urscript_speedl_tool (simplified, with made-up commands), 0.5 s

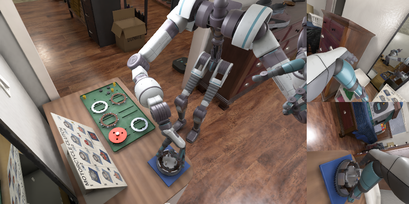R 129 828 380, -23 82 -52, 91 -1 -41, 78, tips 21 -9 153, 21 124 154, 9 54 93. L 381 342 382, -82 54 -19, -17 9 98, 119, tips 21 13 152, 30 -130 154, 6 -130 154. Base. Camera 899, 4 73 68, 100 -5 0

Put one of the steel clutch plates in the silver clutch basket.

right: speedl(in_tool([-0.039, -0.025, -0.085, 0.02, 0.08, 0.13]), a=5)
right: rq_move(87)
right: set_thumb([0.000, 0.000, 0.000])
right: set_index([0.000, 0.000, 0.000])
right: set_middle([0.000, 0.000, 0.000])
left: speedl(in_tool([0.000, 0.000, 0.000, 0.00, 0.00, 0.00]), a=5)
left: rq_move(0)
left: set_thumb([0.000, 0.000, 0.000])
left: set_index([0.000, 0.000, 0.000])
left: set_middle([0.000, 0.000, 0.000])
set_base([0.000, 0.000, 0.000])
